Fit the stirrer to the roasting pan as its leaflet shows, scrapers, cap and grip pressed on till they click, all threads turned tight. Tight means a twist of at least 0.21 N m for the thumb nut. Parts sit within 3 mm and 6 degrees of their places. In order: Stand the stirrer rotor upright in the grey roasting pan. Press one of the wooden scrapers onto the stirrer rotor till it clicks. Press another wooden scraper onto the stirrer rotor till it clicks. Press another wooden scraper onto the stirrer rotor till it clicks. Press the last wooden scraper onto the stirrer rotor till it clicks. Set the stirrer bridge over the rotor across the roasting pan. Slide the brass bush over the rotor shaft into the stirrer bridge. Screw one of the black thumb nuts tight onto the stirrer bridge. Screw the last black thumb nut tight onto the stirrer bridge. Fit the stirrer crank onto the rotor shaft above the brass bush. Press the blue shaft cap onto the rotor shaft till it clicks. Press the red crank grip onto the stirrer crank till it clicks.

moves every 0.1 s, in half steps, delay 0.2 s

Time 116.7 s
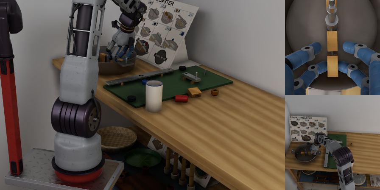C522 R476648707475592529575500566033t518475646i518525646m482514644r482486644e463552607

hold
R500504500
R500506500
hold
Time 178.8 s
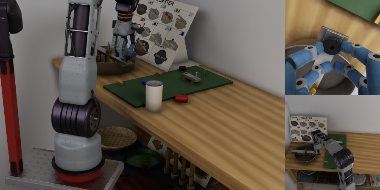C522 R482640692493600504448500414024t519480647i518520647m482509643r482492643e459550603

Rt499508497i502488496m500501500r500499500
Ri502489496m500502500r500498500
R501504502501508502500t500507498i502490497m500503500r500497501
R505502504501548502500t500508498i502489497m500501500r500499500
R509500508501590502500t500511496i502484495m500495498r500504498
R512500509501610502500t500514495i502481494m500492497r500508497
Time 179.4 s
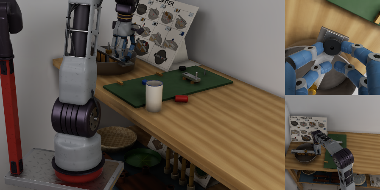C522 R482640693493600505442500418024t518480647i518520647m482510644r482490644e459550602

R514500505501614502500i502482494r500506497
R514502502501614502500t501513496i502483494m500497499r500503499
R514502499501614502500t501512496i502485495m500499500r500501500
R514500495502616503500t501511496i502487495m500501500r500500501
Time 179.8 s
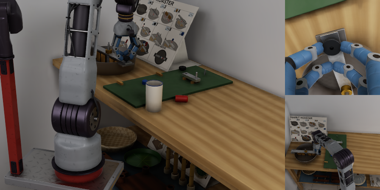C522 R485640694499600508401500486023t518479647i518519647m482506642r482494642e459550602

R512502493502616503500t500510496i502488496m500501500r500499500
R510502490500614503500t500509497i502489497m500502501r500498501
R508502487500614503500i502490497r500498500
R504502485501614502500t501512496i502486495m500498499r500502499
